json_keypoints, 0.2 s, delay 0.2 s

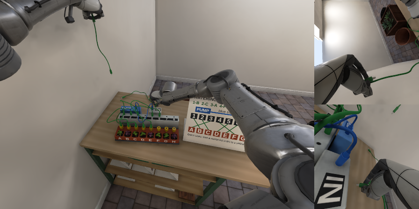R 821 -254 59, 13 -12 -99, 80 60 3, 0, tips 17 41 133, 17 62 136, 7 48 68, -12 47 60. L 966 27 602, 85 16 -51, -18 98 0, 0, tips 18 -40 122, 19 -61 123, 7 -49 68, -11 -47 60. Base. Head -19 42. Camera 138 -28 714, 70 -24 -67, -32 -95 0
{"right": {"points": [805.5, -239.7, 177.5, 812.7, -259.7, 59.0, 828.7, -247.7, 59.7], "thumb": [17.0, 40.7, 133.0], "index": [17.1, 62.3, 136.2], "middle": [7.2, 48.4, 67.6], "ring": [-11.6, 46.7, 60.4]}, "left": {"points": [864.4, 7.7, 663.2, 964.2, 36.7, 602.3, 967.9, 17.1, 602.3], "thumb": [18.0, -40.1, 121.9], "index": [19.1, -60.9, 123.4], "middle": [7.2, -48.8, 67.6], "ring": [-10.8, -47.3, 59.7]}, "base": [0.0, 0.0, 0.000], "head": [-0.328, 0.732]}

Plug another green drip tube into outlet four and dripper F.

{"right": {"points": [807.4, -236.9, 161.2, 801.6, -230.8, 41.1, 819.7, -222.5, 42.3], "thumb": [22.0, 79.3, 111.1], "index": [27.1, 16.8, 108.1], "middle": [7.2, 48.4, 67.4], "ring": [-11.5, 46.7, 60.3]}, "left": {"points": [864.6, 7.9, 663.1, 964.4, 36.9, 602.3, 968.1, 17.3, 602.2], "thumb": [19.0, -69.1, 103.9], "index": [24.2, -37.3, 108.9], "middle": [7.2, -48.4, 67.0], "ring": [-10.8, -47.3, 59.8]}, "head": [-0.326, 0.732]}
